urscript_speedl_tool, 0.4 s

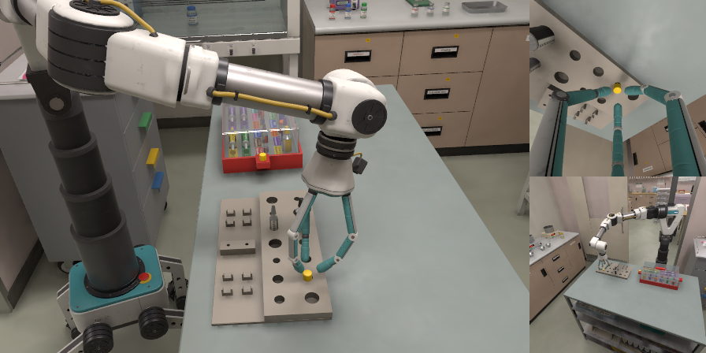R 54 572 563, -19 96 -21, 23 -16 -96, 27, tips 0 -19 200, 18 10 199, -18 10 199. Base. Camera 629, -2 57 82, 100 4 0

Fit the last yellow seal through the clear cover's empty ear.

speedl(in_tool([-0.003, -0.005, 0.013, 0.33, 0.47, 0.02]), a=5)
rq_move(215)
set_thumb([0.000, 0.000, 0.000])
set_index([0.000, 0.000, 0.000])
set_middle([0.000, 0.000, 0.000])
set_base([0.000, 0.000, 0.000])
